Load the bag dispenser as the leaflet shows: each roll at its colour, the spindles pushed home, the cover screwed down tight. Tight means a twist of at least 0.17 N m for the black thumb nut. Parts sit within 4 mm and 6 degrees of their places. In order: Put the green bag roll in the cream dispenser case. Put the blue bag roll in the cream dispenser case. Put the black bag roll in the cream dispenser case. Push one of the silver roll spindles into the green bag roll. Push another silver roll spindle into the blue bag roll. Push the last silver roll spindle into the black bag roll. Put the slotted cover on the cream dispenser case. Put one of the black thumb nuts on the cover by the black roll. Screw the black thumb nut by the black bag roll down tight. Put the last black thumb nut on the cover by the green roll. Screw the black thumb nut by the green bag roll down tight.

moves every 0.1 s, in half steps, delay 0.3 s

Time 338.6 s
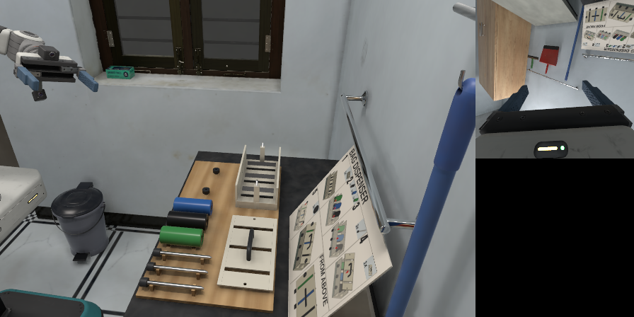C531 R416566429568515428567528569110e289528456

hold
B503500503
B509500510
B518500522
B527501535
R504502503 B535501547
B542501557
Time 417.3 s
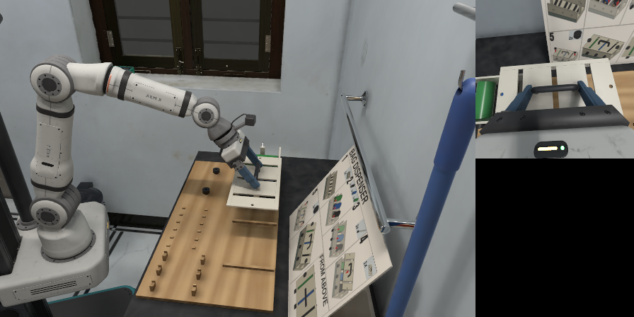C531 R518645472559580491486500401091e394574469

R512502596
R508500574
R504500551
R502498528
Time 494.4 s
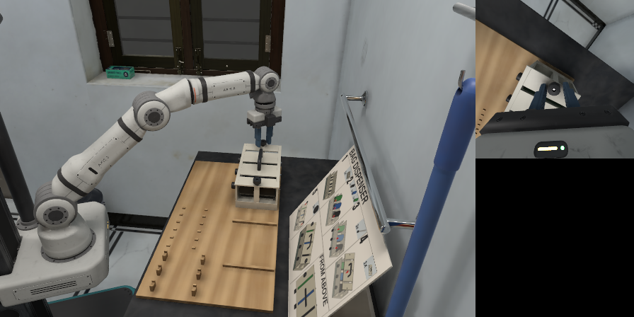C531 R525656530499600499576501565033e439608496

R498500501500396500500
R498500501500436500500
R500498500500478500500
hold
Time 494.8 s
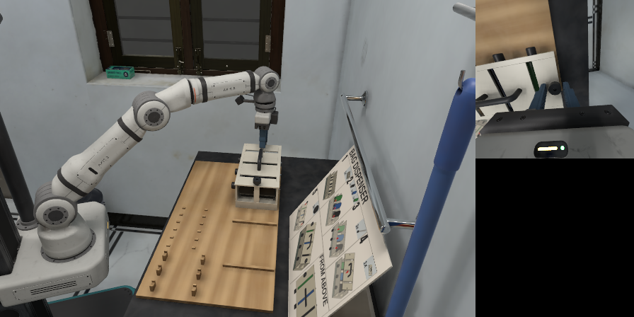C531 R524656530499600499493501600033e439608496

R500500500500500500484
hold
hold
hold
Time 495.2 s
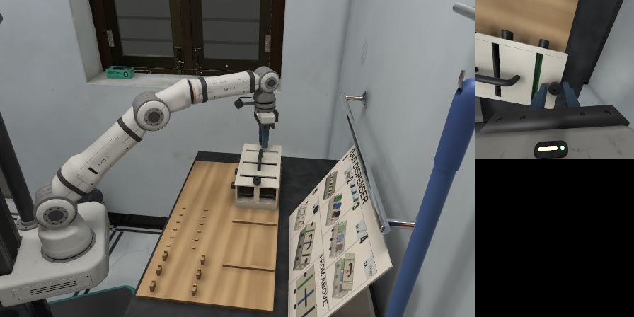C531 R525656530499600499483501599033e439608496

R499498498500508500500
R499498498500546500491
R499498498500588500500
R500498500500608500500
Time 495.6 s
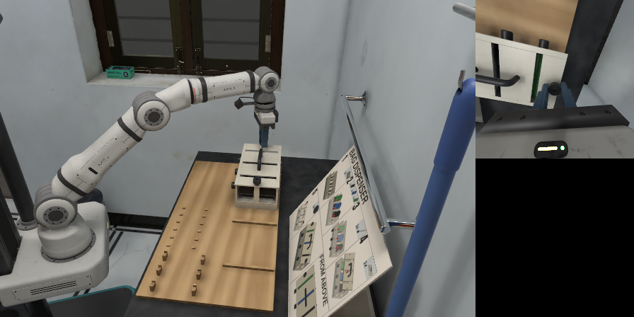C531 R524656530499600499484501599024e439608496

R500498500500610500500
R500498500500610500500
R500498500499612498500
R500498500499612498500
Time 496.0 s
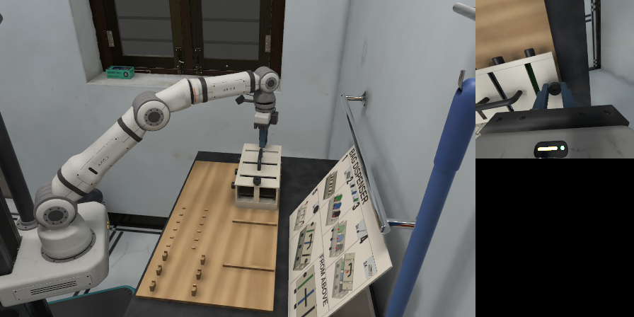C531 R524656530499600499547501588024e440608496

R500498500500610500500
R501498502502610499500
R501498502502610499500
R501498502500612500500
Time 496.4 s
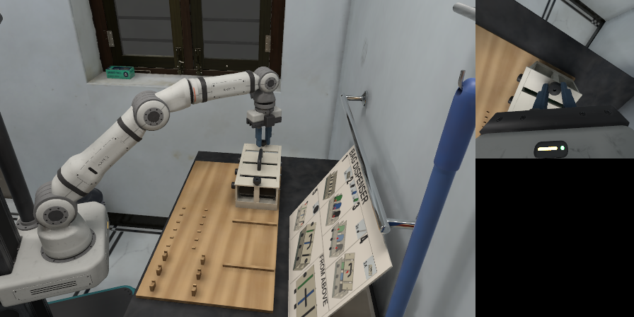C531 R524656530499600499597501524024e439608496

R503498501500612500500
R503498501499610498500
R503498501501610497500
R503498501501612497500
